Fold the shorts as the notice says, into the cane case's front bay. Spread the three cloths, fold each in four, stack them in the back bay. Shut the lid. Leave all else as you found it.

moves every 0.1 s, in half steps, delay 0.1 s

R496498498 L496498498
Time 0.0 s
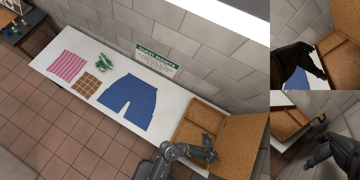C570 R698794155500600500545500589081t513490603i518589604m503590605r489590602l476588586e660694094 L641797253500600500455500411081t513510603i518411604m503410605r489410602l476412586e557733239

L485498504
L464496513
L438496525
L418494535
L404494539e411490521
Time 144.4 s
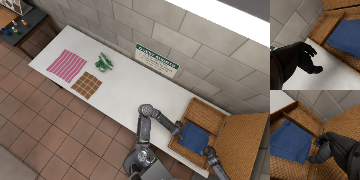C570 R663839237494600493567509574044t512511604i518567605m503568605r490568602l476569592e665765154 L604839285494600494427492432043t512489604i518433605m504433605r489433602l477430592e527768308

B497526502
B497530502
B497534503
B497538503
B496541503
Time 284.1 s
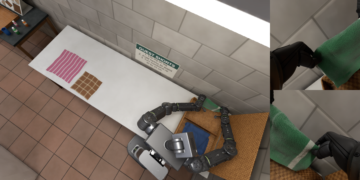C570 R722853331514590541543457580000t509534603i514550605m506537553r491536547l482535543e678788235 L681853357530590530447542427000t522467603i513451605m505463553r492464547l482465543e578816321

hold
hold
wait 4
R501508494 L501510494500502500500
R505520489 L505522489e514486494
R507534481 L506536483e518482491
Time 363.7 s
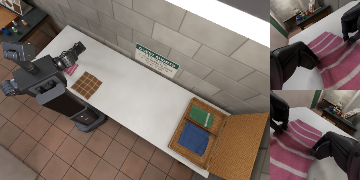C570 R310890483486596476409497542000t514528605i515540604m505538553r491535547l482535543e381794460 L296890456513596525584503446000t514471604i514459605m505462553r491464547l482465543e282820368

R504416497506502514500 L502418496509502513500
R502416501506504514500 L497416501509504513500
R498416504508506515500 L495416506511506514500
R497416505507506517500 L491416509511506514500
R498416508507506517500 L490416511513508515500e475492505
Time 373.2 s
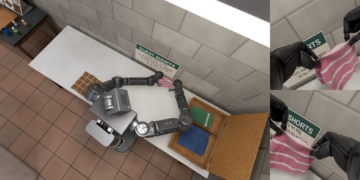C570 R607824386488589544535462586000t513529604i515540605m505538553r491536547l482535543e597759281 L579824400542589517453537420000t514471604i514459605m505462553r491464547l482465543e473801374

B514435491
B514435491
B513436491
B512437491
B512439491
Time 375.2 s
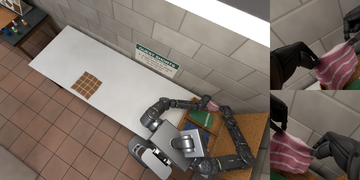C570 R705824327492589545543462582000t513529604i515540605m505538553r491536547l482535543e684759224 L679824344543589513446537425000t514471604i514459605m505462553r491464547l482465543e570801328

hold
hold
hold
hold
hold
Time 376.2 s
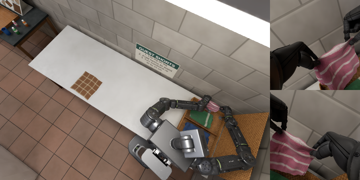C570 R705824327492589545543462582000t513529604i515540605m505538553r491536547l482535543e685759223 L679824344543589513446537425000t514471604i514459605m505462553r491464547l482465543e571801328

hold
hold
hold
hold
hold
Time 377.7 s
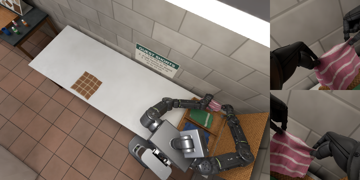C570 R712825331492589545543462582000t513529604i515540605m505538553r491536547l482535543e684761230 L685825348543589513446537425000t514471604i514459605m505462553r491464547l482465543e577796327

R547504535 L548502538e567430482
R533500523 L533498528e555444476
R516498513 L517496515
L504494506
hold
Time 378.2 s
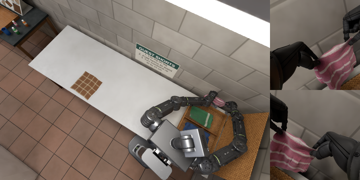C570 R722826338492589545543463582000t513529604i515540605m505538553r491536547l482535543e680765242 L696826355543589513446537424000t514471604i514459605m505462553r491464547l482465543e589783324

hold
R496498498
hold
hold
L494496499
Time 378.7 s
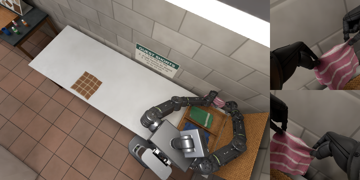C570 R723826338492589545543462582000t513529604i515540605m505538553r491536547l482535543e680765243 L696826355544589513446537425000t514471604i514459605m505462553r491464547l482465543e589783324

R495496497
L492496498
hold
hold
hold
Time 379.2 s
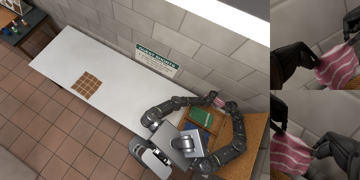C570 R722826338492589545543462582000t513529604i515540605m505538553r491536547l482535543e680765242 L696826355543589513446537424000t514471604i514459605m505462553r491464547l482465543e589783324

hold
hold
hold
R496502498 L494502499
R496514498e496520507 L494514499e504514496
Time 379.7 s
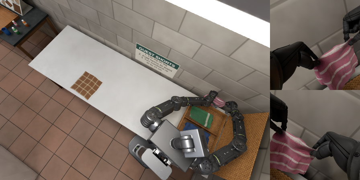C570 R723826338492589545543462582000t513529604i515540605m505538553r491536547l482535543e680765242 L696826355543589513446537425000t514471604i514459605m505462553r491464547l482465543e589783324

R496534498e496538507 L496532500e504530496
R495550497e496556507 L496550500e504546496
R496556498e496562509 L496556500e505550494
R496554498e496560509 L496554500e505550494
R496542498e499550506 L494542499e503548499
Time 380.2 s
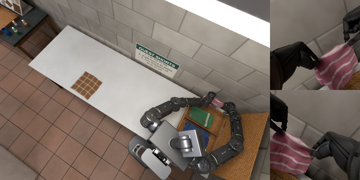C570 R723834338492589545543462582000t513529604i515540605m505538553r491536547l482535543e680773243 L696834355543589513446537425000t514471604i514459605m505462553r491464547l482465543e589790324

R495524497e500532504 L494524499e502532501
R496506498e499516506
Re496506507
R496496498
hold
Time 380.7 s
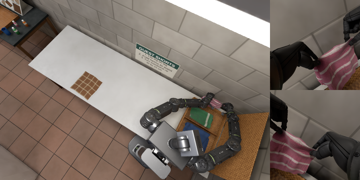C570 R723840338492589545543462582000t513529604i515540605m505538553r491536547l482535543e680779242 L696840355544589513446537424000t514471604i514459605m505462553r491464547l482465543e589797325

hold
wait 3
R492506494 L492506494
R490518488 L487516489
R486530479 L485530481502502501500e496508498
R484538474 L480538477e495508502
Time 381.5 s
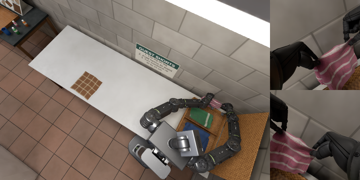C570 R722841338493589545543462582000t513529604i515540605m505538553r491536547l482535543e680779242 L696841354544589513446537425000t514471604i514459605m505462553r491464547l482465543e589797324

R480540472498502499500 L480542472e495506502
R479542470 L477542471e495508502
R476540468497500501500 L477540471e493508501
R476538468 L475538470497500501500e491512500
R477536466497500501500 L474538467
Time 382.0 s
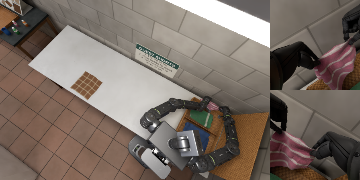C570 R719850332493589544544463582000t513529604i515540605m505538553r491536547l482535543e680785236 L692850349543589513445538425000t514471604i514459605m505462553r491464547l482465543e586800325

R477538466497500501500 L474538467496500503500
R478536464497500501500 L475538465
R476536463 L475536465496500503500
R476536463497500501500 L475536465
R475536465496500503500 L477536466497500501500
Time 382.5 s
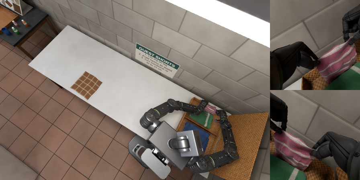C570 R714859324492590543544465583000t513529604i515540605m505538553r491536547l482535543e680790229 L687859341542590512445536424000t514471604i514459605m505462553r491464547l482465543e584804325

R477538466 L476538468497500501500
R477538466496500503500 L476538468496500503500
R477538466 L476538468496500503500
R477538466497500501500 L477538466496500503500
R477538466497500501500 L477538466i507532478
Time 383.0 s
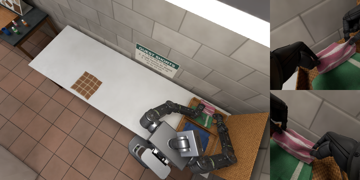C570 R709867317491591540545468583000t513529604i515540605m505538553r491536547l482535543e678795223 L683867334541591510445533424000t514471604i514459605m505462553r491464547l482465543e581809322

R477536466496500503500 L477536466497500501500e494514486
R478536464 L474536467496500503500
R476534463496500503500 L474534467
R476532463496500500500 L475534465496500503500
R476530463495500502500 L474532462496502503500
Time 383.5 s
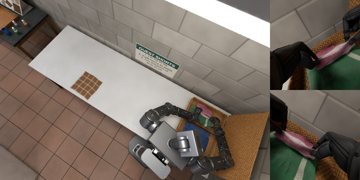C570 R705876310489592538545470584000t513529604i515540605m505538553r491536547l482535543e676800217 L678876327539592508444531423000t514471604i514459605m505462553r491464547l482465543e579813319

R474530462 L474530462495502502500
R474528462496500503500 L472528462495500502500
R477522466 L476522468
R482516473497500501500 L481516475
L488508487499500502500
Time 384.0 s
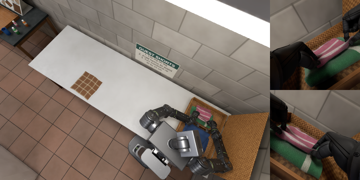C570 R700882302488593536546473585000t513529604i515540605m505538553r491536547l482535543e674803211 L673883318538592505444527422000t514471604i514459605m505462553r491464547l482465543e576818316

hold
hold
hold
hold
R495496493 L494496495501500498500
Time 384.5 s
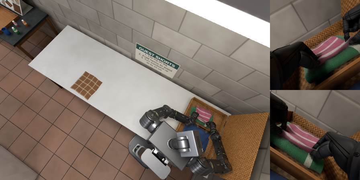C570 R699884300488593535546474585000t513529604i515540605m505538553r491536547l482535543e673804210 L672884317537593505443526422000t514471604i514459605m505462553r491464547l482465543e576818315

R490494488503500499500 L490494488504500497500
R489492486505500498500 L487492485
R489492486t504534483i507469478 L489490486504500496500t503468484
R491492487504498497500t503526488i505477486m500499502r500500501l500500501 L491490491t502475489i505523486m500500502r500500501l500500501
R493492492t501514496i502493496m500500505r500498505l501498504 L492492494t500487496i502508496m500500505r500501505l501502503
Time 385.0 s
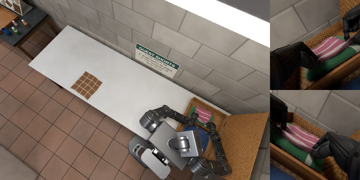C570 R698883298488592537546472584000t513529604i515540605m505538553r491536547l482535543e672805206 L671883315538592506444529422000t514471604i514459605m505462553r491464547l482465543e574819315

R495492493t500498500i499511501m500498507 L494492495t499503500i499489501m500501509l500501504
R496492496t499501500i498507500m500499507r500499506l501498505 L494492495t499500500i499494500r500501507l500501503
R494492495t499494500i497511500m500500505r500500504l500499504 L494492495t498507501i497489500r500501504
R494492495t499497500i498505500m500500502r500500503 L494492495t499503501i499496500m500500502l500500501
R494490495t500493500i499508500m500500501 L494490495t499507500i499493500r500500501l500500501
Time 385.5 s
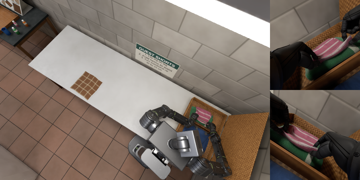C570 R697882297489592537545471585001t513529604i513549605m505536561r492534554l482533549e672804204 L670882314539592507444530423002t513471604i514450605m505464562r492466554l482467547e573820316

R494488495t500497500i500503500 L494488495t500502500i500498500r500500501l500500501
R495484497t500492500i500507500 L496486496t500507500i500494500l500500501
R495482497 L496482496t500506500i500494500l500500501
R496486498 L496486498l501501502
R496492498 Ll501500501
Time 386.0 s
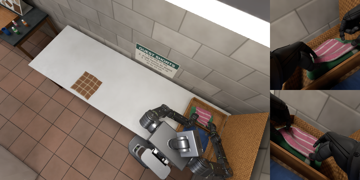C570 R696879296489592538545471585015t512520604i513559605m505536562r492534555l482533550e673803202 L669879313539592507444530423014t513480605i513442605m505463563r492466556l482467549e572820317

hold
hold
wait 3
R497498501 L500500500
hold
hold
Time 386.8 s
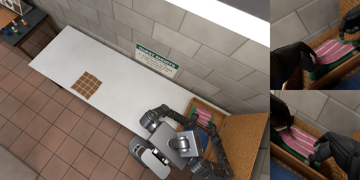C570 R696878296489592538545471585017t512518604i513560605m505536562r492534555l482533550e673802202 L669879313539592507444530423018t512482604i513439605m505463563r492466556l482467550e572820318

R497498501
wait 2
R498494499 L497492501
R498480499e499484502 L497480501e502480501
R498462499e501464503 L497462501e502462501
R497444501e501448503 L496446500e502448501
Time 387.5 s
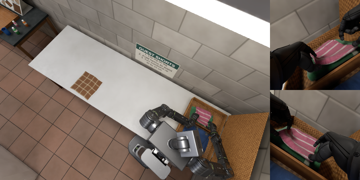C570 R696877296489592538545471585017t512518604i513560605m505536562r492534555l482533550e673801202 L670878313539592507444530423018t512482604i513439605m505463563r492466556l482467550e572819318

R496438500e502444501 L496440498e502446501
R496442500e502446501 L496442500e502448501
R498454499e498456504 L497454501e503450495
R498472499e495472506 L497472501e504464493
hold
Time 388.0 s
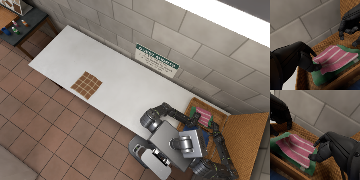C570 R696866296489592538545471585017t512518604i513560605m505536562r492534555l482533550e673790202 L670866313539592507444530423018t512482604i513439605m505463563r492466556l482467550e572808318

hold
hold
hold
R497498501
R496508500e501510503 L496506498e503508499
R496522500e501526503 L496522498e503524499
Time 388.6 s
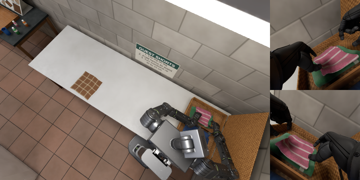C570 R696865296489592538545471585017t512518604i513560605m505536562r492534555l482533550e673788202 L670865313539592507444530423018t512482604i513439605m505463563r492466556l482467550e572806317

R496536498e502540501 L498536499e503538499
R498540499e502542501 L497540501e503542499
R498530499e501532503 L497530501e502532501
Le502516501
hold
